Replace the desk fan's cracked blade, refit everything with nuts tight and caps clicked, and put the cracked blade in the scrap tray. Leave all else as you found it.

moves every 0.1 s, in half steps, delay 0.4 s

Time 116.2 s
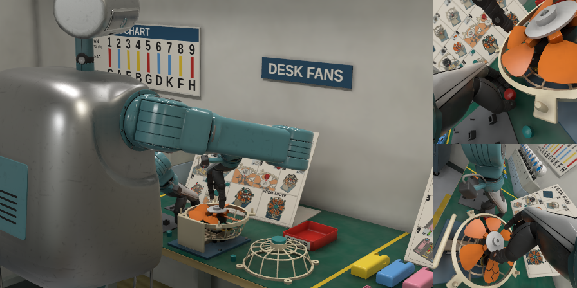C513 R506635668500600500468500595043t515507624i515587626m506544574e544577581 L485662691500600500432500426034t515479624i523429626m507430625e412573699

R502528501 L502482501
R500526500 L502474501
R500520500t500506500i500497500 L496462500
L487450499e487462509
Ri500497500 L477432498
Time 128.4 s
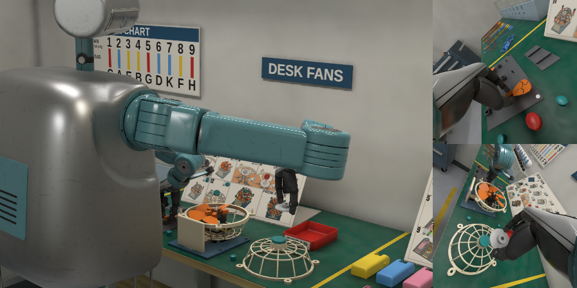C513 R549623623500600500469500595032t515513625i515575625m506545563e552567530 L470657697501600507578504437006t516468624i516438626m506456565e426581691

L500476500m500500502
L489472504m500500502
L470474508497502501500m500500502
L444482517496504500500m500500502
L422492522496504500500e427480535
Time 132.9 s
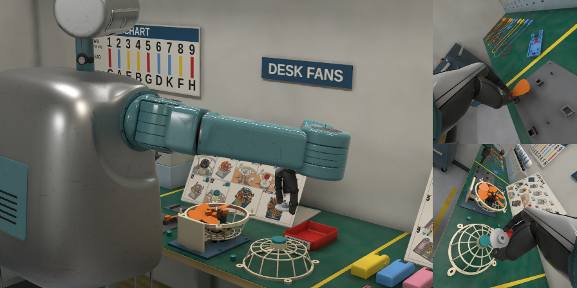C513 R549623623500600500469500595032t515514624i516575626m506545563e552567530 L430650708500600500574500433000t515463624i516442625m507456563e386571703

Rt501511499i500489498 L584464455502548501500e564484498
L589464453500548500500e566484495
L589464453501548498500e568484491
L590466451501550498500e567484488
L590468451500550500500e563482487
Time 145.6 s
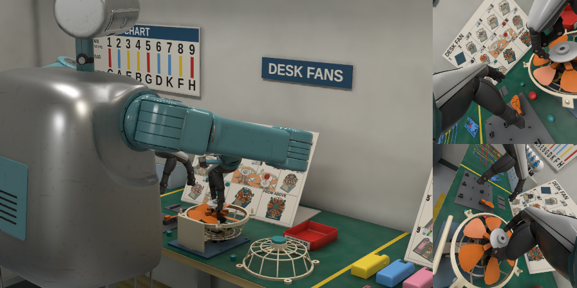C513 R506637669500600500474500597032t515514624i515576625m506545563e544578581 L478634693500600500432500427096t515512623i523394624m507394625e400556704

R500518500 L527578488t500487500i500513500m500512500e544548485
R500518500 L519560491t500486500i500513500m500512500e530538487
L511532496t500486500i500512500m500512500
R500502500 Lt500494500i500505500m500512500
L503500499t500498500i500505500m500511500
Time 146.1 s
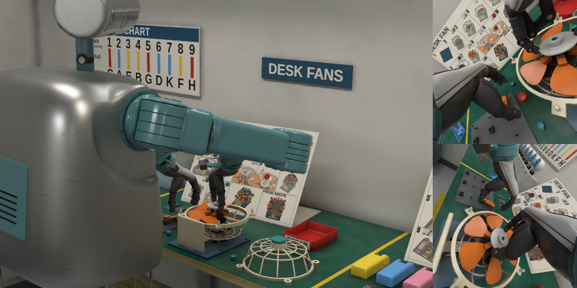C513 R507640669500600500474500597032t515514624i515576626m506545563e543579581 L484651690499600500433500426067t515493624i523414625m507409625e410566701

R500500500 Lt500498500m500505500
L500500500m500503500
hold
Lt501494499i500503499m500504499
Rt501506499i500493499 Lt500499500i501500500m500501500
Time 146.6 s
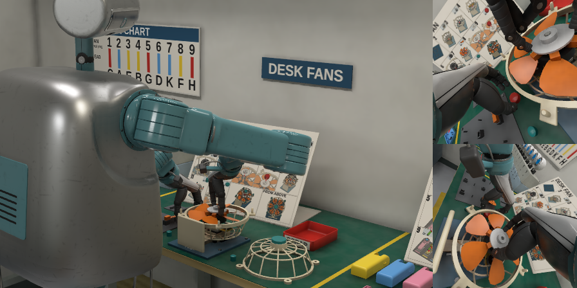C513 R507641669500600500474500597032t514514624i516576626m506545563e543580581 L485655690500600500433500426041t515482624i523426625m506426625e412569700

Rt500501500i500499500
Rt500499500i500501500
Rt500499500i501502500 Li500499500
Rt500498500i500502500
Rt500497500i500502500
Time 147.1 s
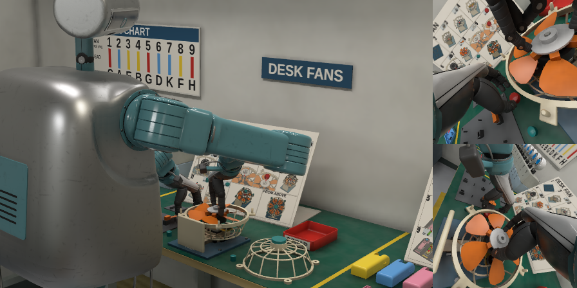C513 R507641669500600500474500597032t514513624i515576626m506545563e543580581 L485655690500600500433500426035t515478624i524428625m506428625e412569700

Rt500493500i500508500m500499503
Rt501492500i500510500m500499506
Rt501494500i500507499
Rt501498500m500500506
R500498500m500500506 L500506500
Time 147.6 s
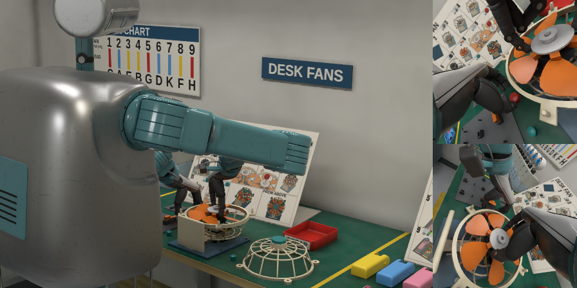C513 R507641669500600500474500597037t514510624i516579626m506545563e543580581 L485655690500600500433500426037t515479624i524427625m506428625e412569700

R500492500t500502500m500500505 L500520500
R500482500t500502500 L498530499
R500468500t500502500 L498532499
R500466500m500500501 L499526502
R500480500
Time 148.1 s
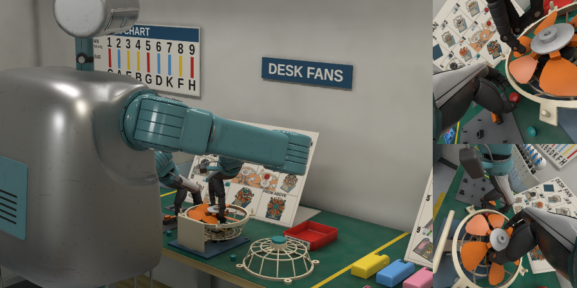C513 R507641669500600500474500597046t515504624i516587625m506544572e543580581 L485656690500600500433500426037t515479624i524427625m506428625e412570700

hold
hold
Lt500495500i500504500m500504500
Lm500505500
Lt500495500i500504500m500505500
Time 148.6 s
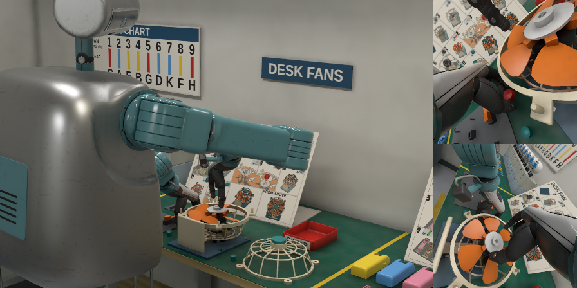C513 R507635669500600500474500597045t515506624i516587625m506544574e544577580 L485662690500600500433500426037t515479624i524427625m506428625e413574699

Lt500496500i500504500m500505500
Lt500496500i500504500m500505500
Lt500496500i500504500m500505500
Lt500501500i500504500m500499500
Li500504501m500499500
L500496500t500496499i499500500m500503499
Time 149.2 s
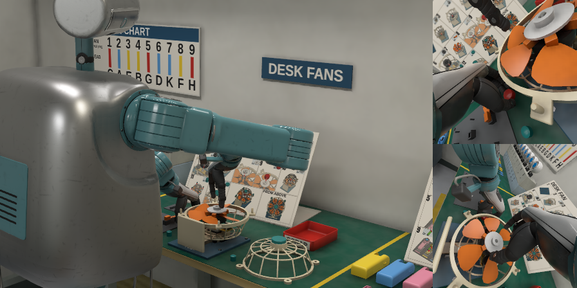C513 R507635669500600500474500597044t515506624i516587625m506544574e544577581 L485662690500600500433500426024t515473624i524433625m506434625e412574699

L500486500t501487497i499502499m500507498
L500472500t501485497i499503498m500507498
L500464500t501487497i499505498e497472507
L500466500t501487496i499506498m499507497
L500480500m499508497
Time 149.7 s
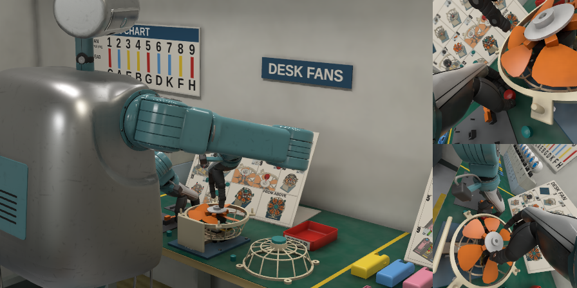C513 R507635669500600500474500597044t515506624i516587625m506544574e544577581 L485660690500600500433500426022t515473624i524435626m507436625e412573699

hold
Lt500487496
Lt500486496i499506498
R501500498 Li499507498
R510498487 L501484498500486500500t501485496m500508497
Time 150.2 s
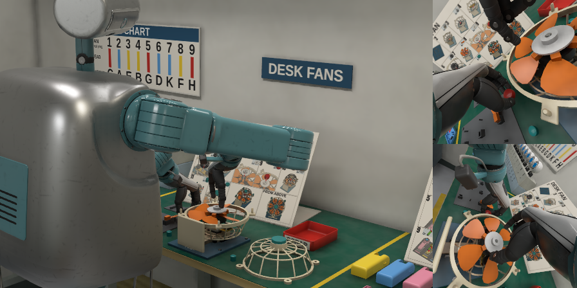C513 R507635669500600500474500597044t515506624i516587625m506544574e544577581 L485654690500600500433500426021t516471624i524435625m506436625e411569700

R523494473 L503460499500468500500
R542488455 L506440496500454500500
R556484440 L508432493500446500500t501483495m500509497e537476490
R564482430 L510430487500440500500t501482495i499508498e551474484
R568482428 L517430481500438500500e561478477
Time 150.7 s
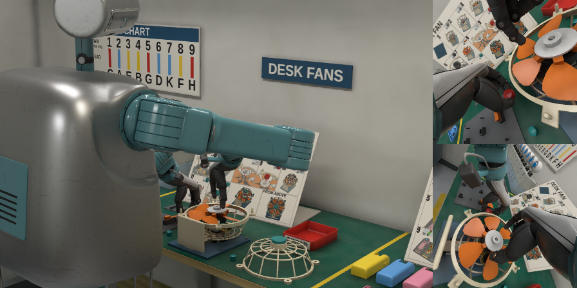C513 R509634666500600500474500597044t515506624i516587625m506544574e545577578 L485650690500600500441500419020t515471624i524435625m506436625e413568700

R569482426 L528440473499438502500
R569482426 L536450464499440502500
R569482426 L543470454501440503500
R569482426e505476417 L549488450502440501500
R568482428e500476423 L550506448500440500500e589518424
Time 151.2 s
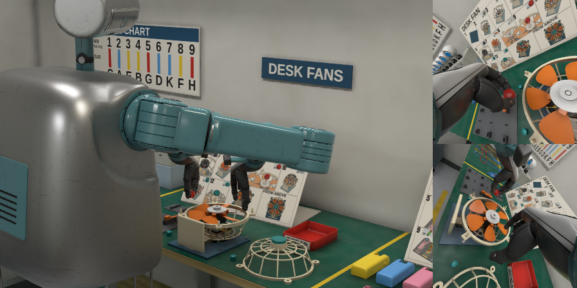C513 R525630648500600500475500597044t515506624i516587625m506544574e553572557 L489633686501600500490500401020t515471624i524435625m507436625e425563696

R566482431e495480428 L549518450500440500500e582520416
R555486441 L543526454502446501500e568526417
R540490455 L536528464502454501500
R522494475 L522520479500472500500
L508508493501488498500
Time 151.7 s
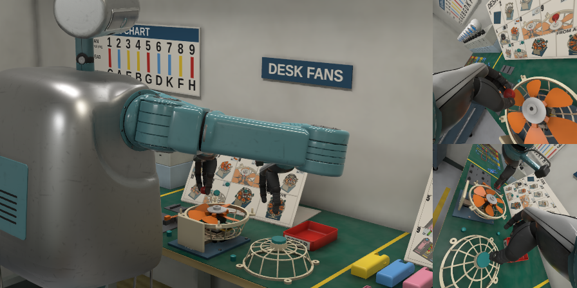C513 R543625629500600501474499597044t515506624i516587625m506544574e553567535 L501631673500600499543500410020t515471624i524435625m507436625e447567678

R500500500
hold
hold
R500500500500502500500 L502504501
L501508503
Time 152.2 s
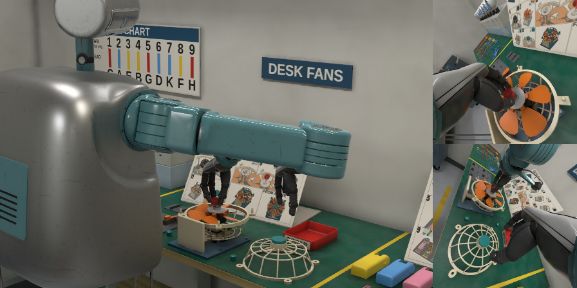C513 R548623623500600500474500597044t515506624i516587625m506544574e552566529 L506635668500600500563500422020t515471624i524435625m507436625e454571667

L502510501
hold
L500502500
hold
hold
